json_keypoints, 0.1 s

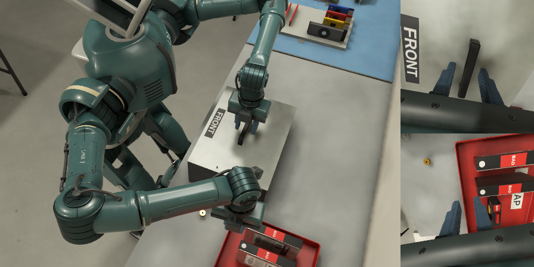R 458 -299 183, 0 0 -100, 99 11 0, 22. L 384 13 157, 0 0 -100, 100 -1 0, 40. Base. Camera 514 -627 1017, -23 54 -81, 92 39 -1
{"right": {"points": [458.6, -299.3, 302.6, 436.9, -301.6, 182.7, 479.1, -297.2, 182.5]}, "left": {"points": [383.2, 13.8, 276.6, 413.6, 13.2, 156.7, 353.9, 13.6, 156.5]}, "base": [0.0, 0.0, 0.000]}

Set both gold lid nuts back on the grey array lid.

{"right": {"points": [437.0, -286.4, 280.1, 413.7, -299.6, 160.2, 459.3, -274.0, 160.0]}, "left": {"points": [379.2, 26.8, 305.3, 405.7, 28.3, 185.5, 354.2, 24.6, 185.2]}, "base": [0.1, 0.1, 0.000]}
